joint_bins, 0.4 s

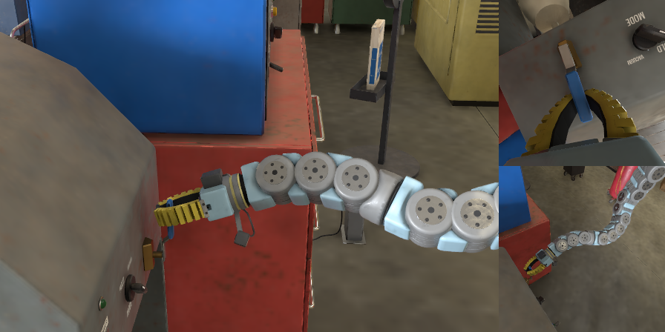R joints 31 5 -24 21 -1 -14 -38, 850 -10 942, 95 7 -30, -2 99 17, 10. Torso joints 272. Base. Camera 639 968 1533, 5 -89 -45, -100 -5 0

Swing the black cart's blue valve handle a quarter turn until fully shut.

159 128 126 123 170 123 139 8 128 128 128 128
